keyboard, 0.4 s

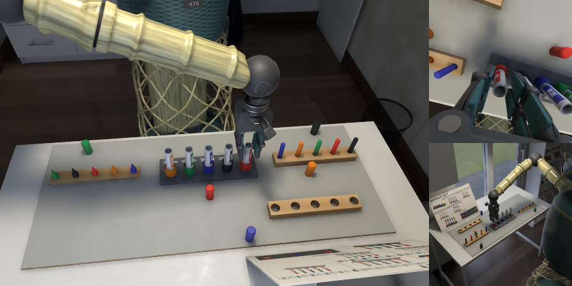R 104 675 570, 0 100 0, -99 0 -12, 30. Camera 781, 2 76 65, 100 -2 0

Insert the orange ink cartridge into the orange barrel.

> r11 z3
